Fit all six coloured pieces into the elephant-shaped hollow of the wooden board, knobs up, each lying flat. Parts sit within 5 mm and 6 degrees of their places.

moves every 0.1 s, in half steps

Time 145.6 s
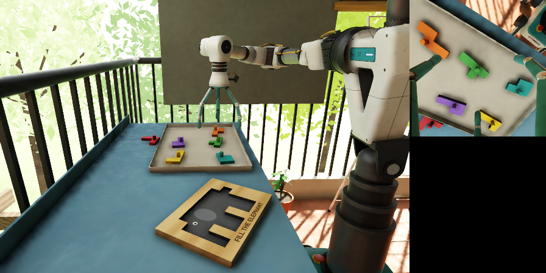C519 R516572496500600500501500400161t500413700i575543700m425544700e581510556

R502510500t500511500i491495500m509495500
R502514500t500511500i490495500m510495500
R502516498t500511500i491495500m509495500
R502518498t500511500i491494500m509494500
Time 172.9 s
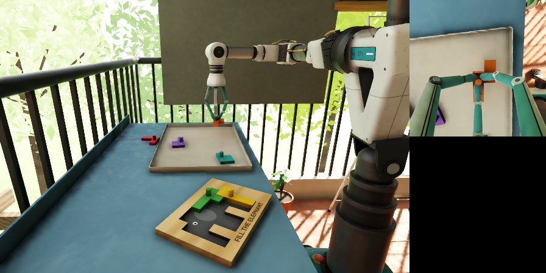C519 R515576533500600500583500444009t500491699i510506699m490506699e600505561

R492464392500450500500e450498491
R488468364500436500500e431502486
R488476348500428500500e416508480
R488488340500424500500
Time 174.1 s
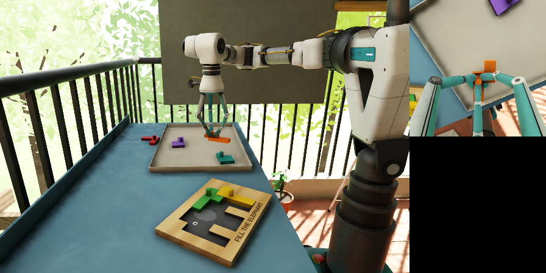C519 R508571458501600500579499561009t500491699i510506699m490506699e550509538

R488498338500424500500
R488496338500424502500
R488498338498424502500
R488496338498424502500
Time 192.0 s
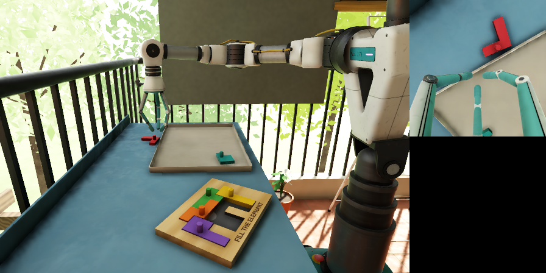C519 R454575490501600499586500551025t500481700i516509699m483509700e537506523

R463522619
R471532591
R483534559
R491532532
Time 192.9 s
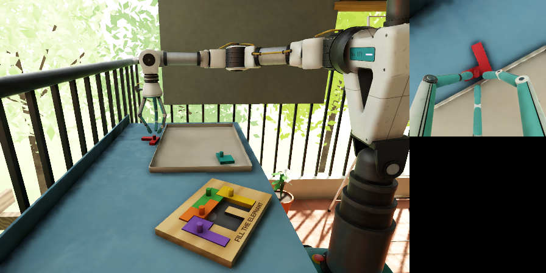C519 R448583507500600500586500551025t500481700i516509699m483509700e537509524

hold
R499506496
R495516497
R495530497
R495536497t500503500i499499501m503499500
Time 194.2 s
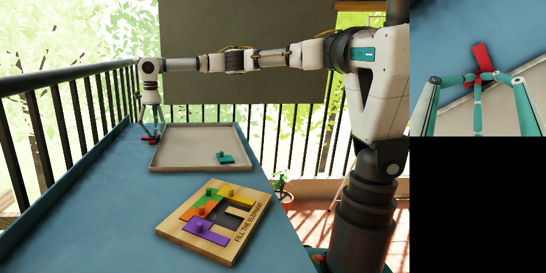C519 R447590507500600500586500551009t500489699i511506699m491505699e536512522

R502488498m514492494
R502476498
R502456498
R504444497
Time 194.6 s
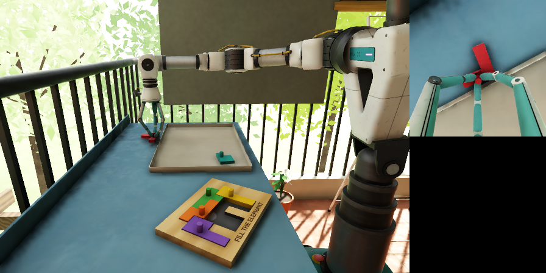C519 R447586507500600500586500551009t500490699i510506699m491505699e536511522

R504442497
R504450497
R502466498
R502480498
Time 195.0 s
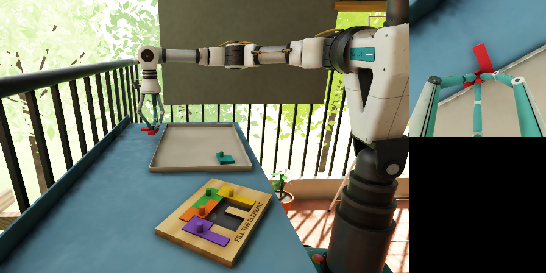C519 R447579507500600500586500551009t500490699i510506699m491505699e536507523

hold
hold
hold
R511488482500496500500
R523478464500490500500
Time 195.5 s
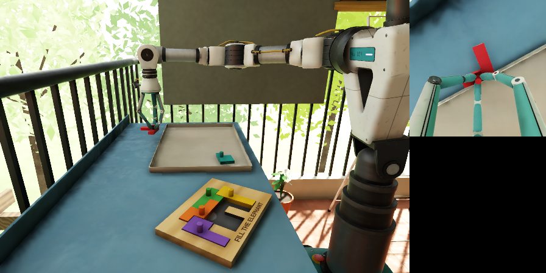C519 R447578506500600500586500551009t500490699i510506699m491505699e536507522

R542464431500482500500
R559458404500474500500
R573462380502468500500
R581474365502464500500
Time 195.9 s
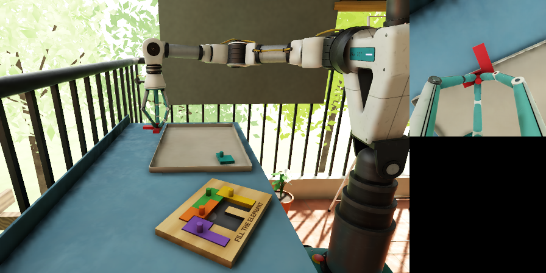C519 R455573493500600500579500562009t500490699i510506699m491505699e539505526

R586486358500462500500
R590492355500462498500
R590496355500460498500
R589496353500460498500e480502473
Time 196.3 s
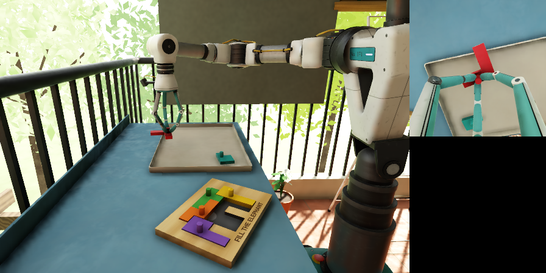C519 R470571469499600501563499577009t500490699i510506699m491505699e538506525

R587498354500460498500
R589496353500462498500
R589498353500462498500
R587498354500460500500
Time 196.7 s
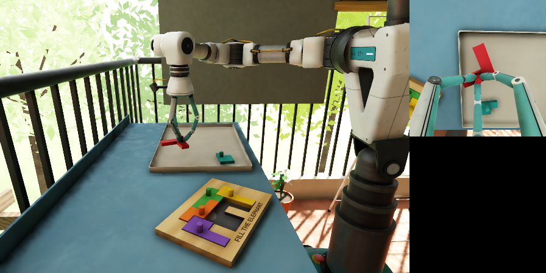C519 R482571448500600501547499588009t500490699i510506699m491505699e533506518

R588498356500460500500
R588498356500460500500
R590498355500462498500
R589498353500462498500
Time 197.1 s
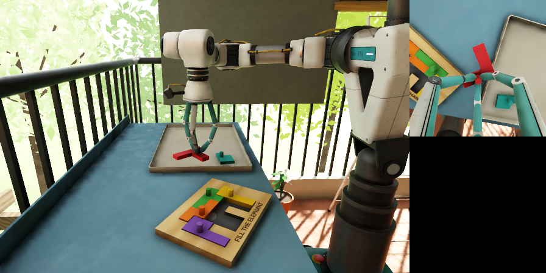C519 R499571421499600502522499598009t500490699i510506699m491505699e525507504

R587500354500462500500
R588502356498460500500
R584514360498462500500
R580526371498464500500
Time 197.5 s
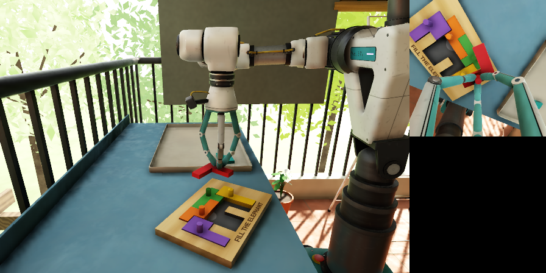C519 R513572397499600501500499600009t500490699i510506699m491505699e519508484

R560544402500474500500
R539554438500482500500
R518552471
R507542491
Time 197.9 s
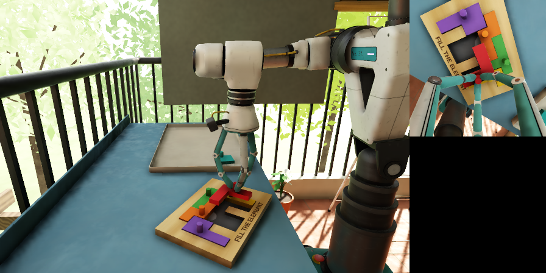C519 R521580384499600502487498599009t500490699i510506699m491505699e518512471

R504524497
hold
hold
hold
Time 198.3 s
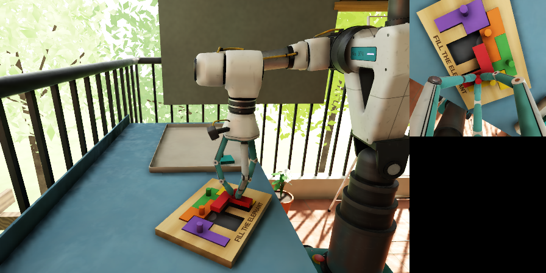C519 R521583384499600501487499599009t500490699i510506699m491505699e518514472

Rt500509497i486491494m515493494
hold
R502500498
R501504496
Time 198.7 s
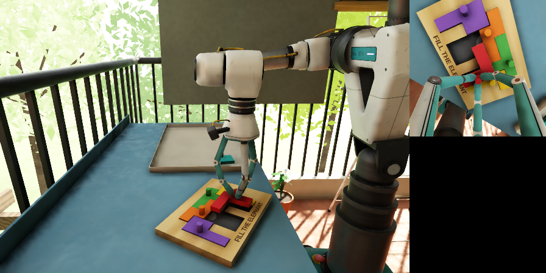C519 R521583384499600501487499599009t500490699i510506699m491505699e518514472

R501508496
R501510496
R502510498
R502510498i485492494
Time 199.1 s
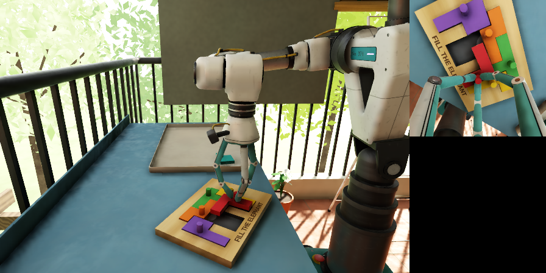C519 R521585383499600501487499599009t500490699i510506699m491505699e518515471

R502508500
R502508500
R502508500
R502510498
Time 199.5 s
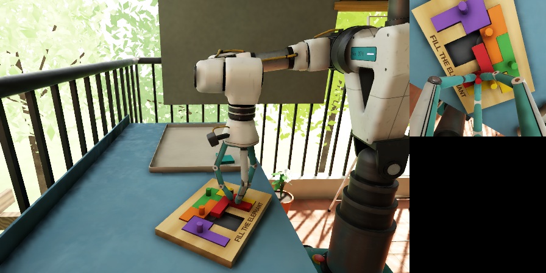C519 R521587384499600501487499599009t500490699i510506699m491505699e518516471

R502508498
hold
hold
hold
Rt500507498i488494496m511494496
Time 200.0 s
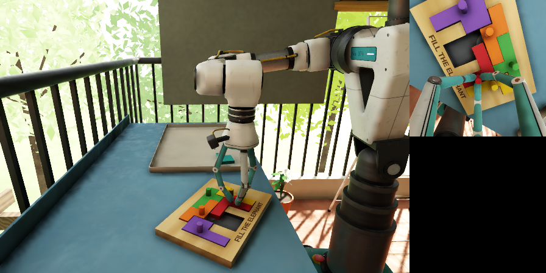C519 R521588383499600501487499599009t500490699i510506699m491505699e518516471

R502500498t500502500i496498499m504498499
Rt500499500i501500500m499500500
Rt500499500i501501500m499501500
Rt500498500i501501500m499501500
Rt500498500i502501500m498501500
Rt500498500
Rt500498500m497502500
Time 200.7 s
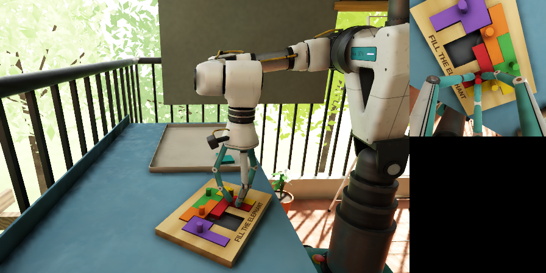C519 R521588383499600501487499599017t500485699i514508700m487507700e518516471

hold
Rt500499500
R502496500t500497500i502501500m498501500
R502480500t500497500i503502500m498501500
R502462502
R501438522500502500500t500499500
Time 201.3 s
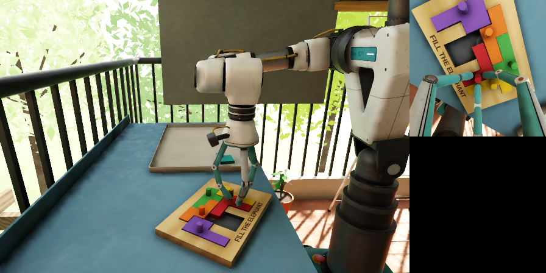C519 R521586384499600501487499599024t500482699i516509700m484509700e518515472

R499426549
R495434592500504500500
R494454624500506500500
R493476647502508500500
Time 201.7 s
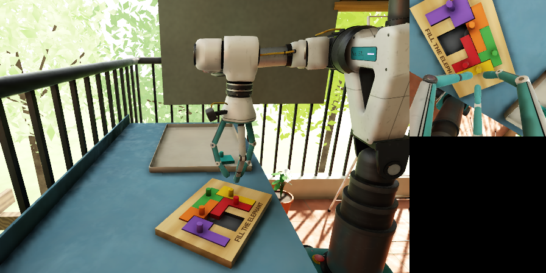C519 R520575396499600501489499599025t500481699i517510700m484509700e519510484

R494488652502508498500
R494494652500508498500
R494498652500508498500
R495500654
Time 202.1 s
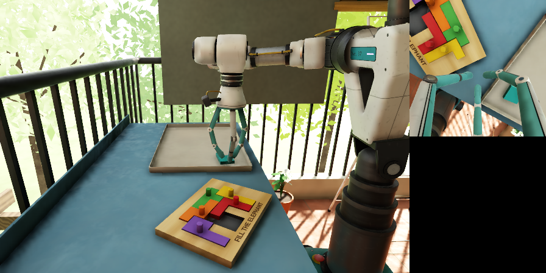C519 R519574422499600500494500600025t500481699i517510700m484509700e528510510

R494502652502506500500e592494640
R493508645502506500500e595494625
R493516632502508500500e595498609
R496526606
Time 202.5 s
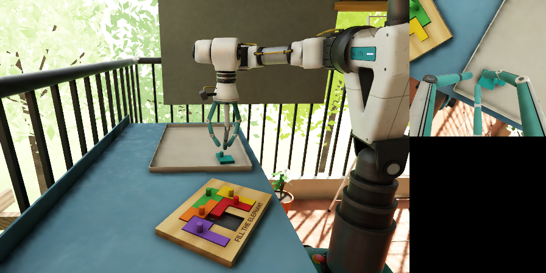C519 R518576447499600500497500600025t500481699i517510700m484509700e544509531

R497534577
R500534542500502500500
R501530520
R501518506
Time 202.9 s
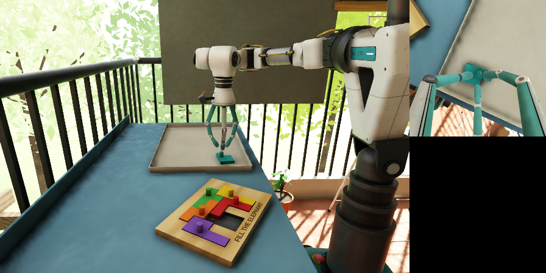C519 R517581457500600500499500600025t500481699i517510700m484509700e552511539

hold
hold
hold
R500506500
R498516500
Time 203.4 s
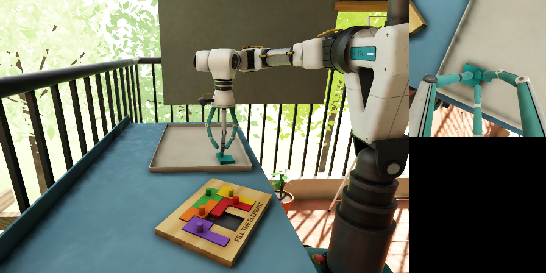C519 R517583458500600500499500600025t500481699i517510700m484509700e552512539

R498526500
R500530498t500502500i497498500m503498500
R502526498t500505500i495497500m505497500
R502516498i495497500m505497500
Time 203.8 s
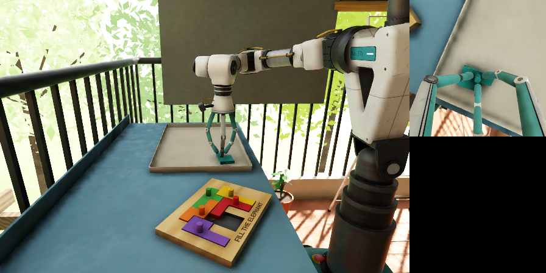C519 R517588458500600500499500600019t500484699i514508700m487507700e552514539

R500506498t500505500i495497500m505497500
Rt500505500i495497500m505497500
R502500498t500505500i495497500m501499500
Rt500503498i495497497m506497497
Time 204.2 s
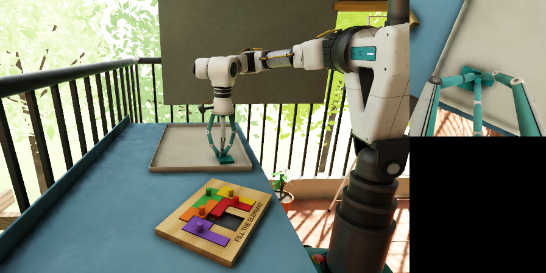C519 R516589458500600500499500600011t500488700i510506701m490506701e552514539

Rt500507497i490494495m512493495
R502498498t500510496i485491493m516491493
R502488498i486492494m515492494
R502476498m514492494
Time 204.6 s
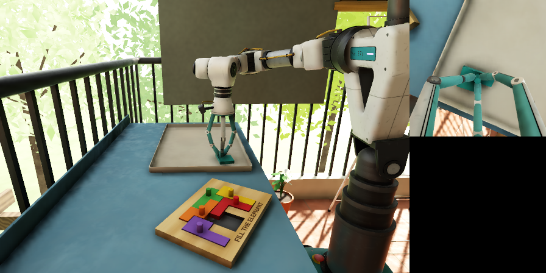C519 R517588458500600500499500600009t500488699i509505699m491505700e552514539

R502458498
R502446498
R502444498
R502450500
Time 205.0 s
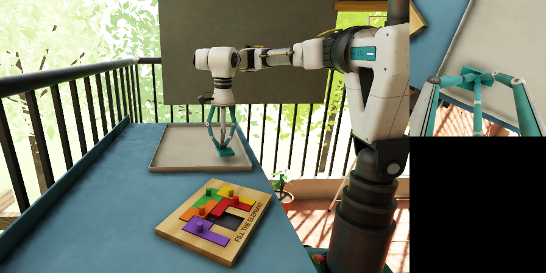C519 R517580458499600500499500600009t500488699i509505699m491505699e552511539

R502466498
hold
R502494498502500498500
hold
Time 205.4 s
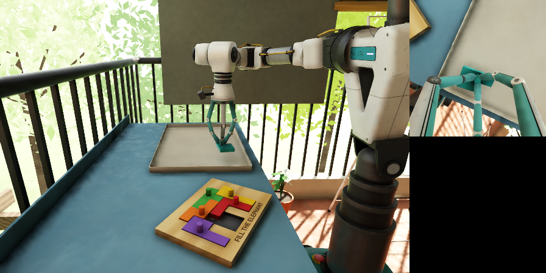C519 R517577458500600500499500600009t500488699i509505699m491505699e552510539

hold
R502496498500500500500
R502492490500498500500
R500486474500494500500
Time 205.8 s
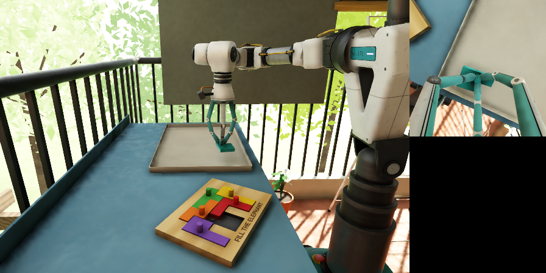C519 R517577458500600500499500600009t500488699i509505699m491505699e551510539

R498478448500486500500e463490469
R496468416500478500500e439486442
R495466387500468500500e421486421
R494470363500462500500e412490396
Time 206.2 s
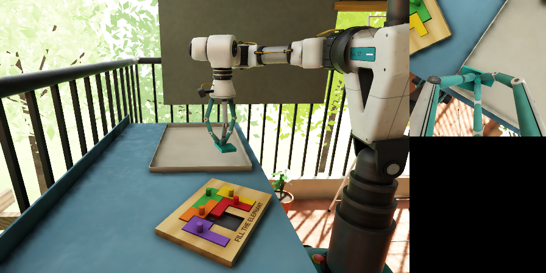C519 R516573446501600500488500599009t500488699i509505699m491505699e542508530

R494480349498460500500e412496382
R493490343498458500500
R493496343498458500500
R491498344498456500500
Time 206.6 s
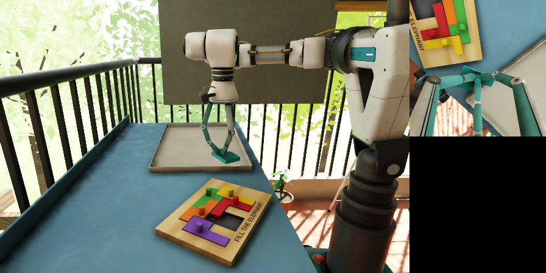C519 R514571418501600500462500592009t500488699i509505699m491505699e527507508

R493498343498458500500
R493498343498458500500
R493500343498458502500
R493502343498456502500m513491494
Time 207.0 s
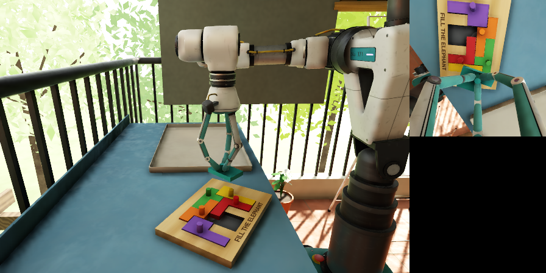C519 R512571392501600500440501580009t500488699i509505699m491505699e519507483

R494510349498458502500
R493524359498462500500
R495538387500470500500
R497550426500480500500
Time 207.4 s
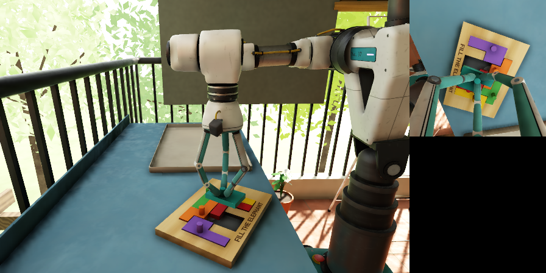C519 R511576370502600501425501566009t500488699i509505699m491505699e517508460

R500550462
R500542486498496502500
R502530498
R502516500
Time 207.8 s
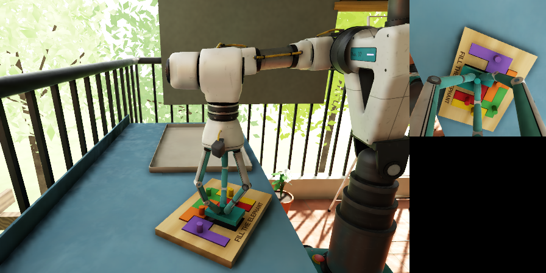C519 R511583367501600500423501564009t500488699i509505699m491505699e518511455

R502504500498500500500
hold
hold
hold
R502502498500498500500
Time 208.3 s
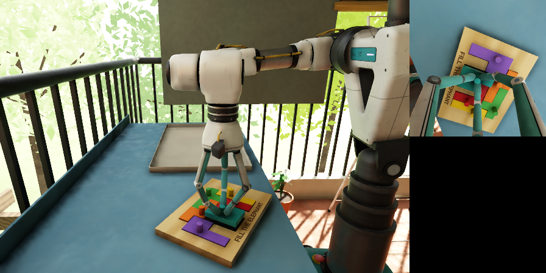C519 R511583367501600499423501564009t500488699i509505699m491505699e518512456

R500506498502496500500
R500510498
R500510498t500511496i488492495m514492494
R502510498
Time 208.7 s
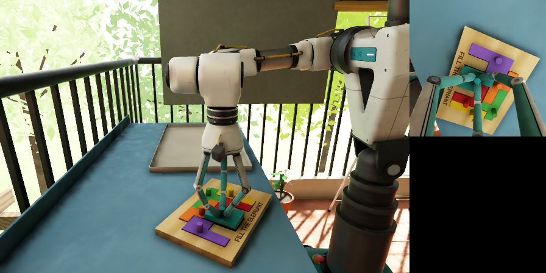C519 R511584367502600500422501562009t500488699i509505699m491505699e518512455

R502510500
R502510500
R502510500
R502510500
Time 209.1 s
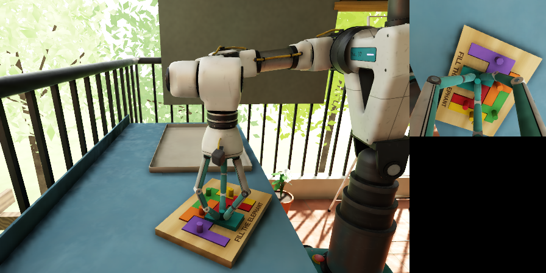C519 R511586367502600500422501562009t500489699i509505699m491505699e518513455

R502510498
hold
hold
hold
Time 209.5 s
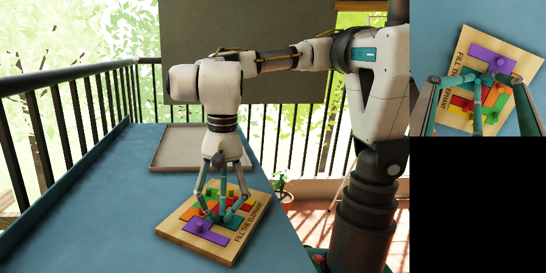C519 R511588367502600500422501562009t500489699i509505699m491505699e518514455

hold
Rt500505498i493496497m507495497
Rt500501500i500500501m500500501
Rt500499500i501500500m499501500
Rt500499500i501501500m499501500
Rt500498499i502501499m498501499
Rt500498500
Rt500498500i502501500
Ri502501500m497502500
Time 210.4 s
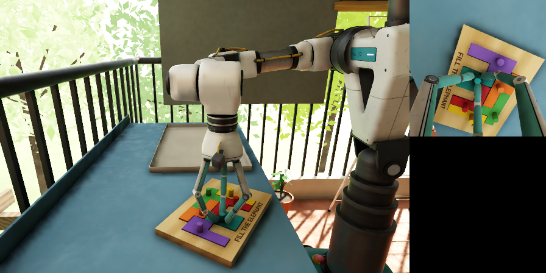C519 R511588367502600500422501562016t500485699i513507699m488507699e518514455

R502494500
R502484500
R502466500
R502448498
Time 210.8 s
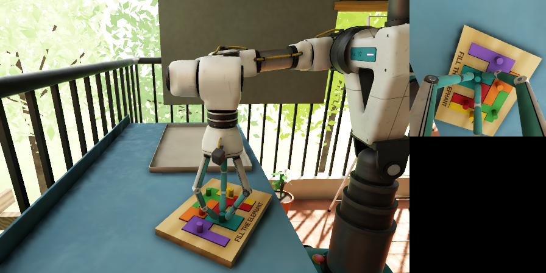C519 R511585367502600500422501562019t500484699i514508699m486508699e518513455

R502426498t500493501i506503500m495503500
R502404498t500487501i511506500m490506500
R502390498t500484500i514508500m487508500
R502388500t500490500
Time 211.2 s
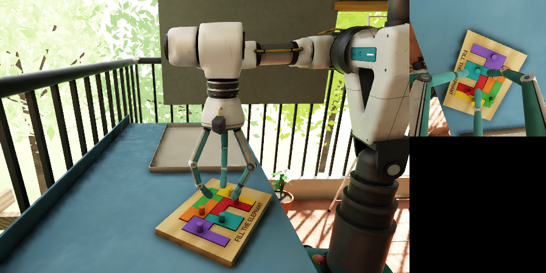C519 R511569367501600500422501562049t500469699i527515699m474515700e518505455

R502400500
R502416500i501501500
R502440498
R502464498
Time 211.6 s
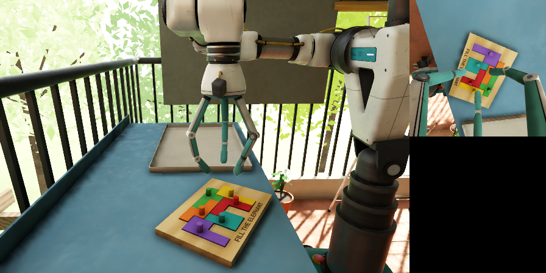C519 R511556367501600500422501562054t500467700i529517699m471517700e518497455

hold
hold
hold
hold
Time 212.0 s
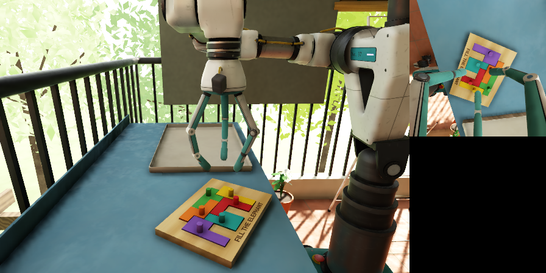C519 R511555367502600500422501562054t500467700i529517699m471517700e518496454

hold
hold
hold
hold
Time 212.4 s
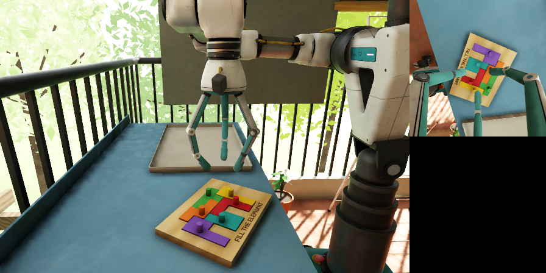C519 R511555367502600500422501562054t500467700i529517699m471517700e518496454

done
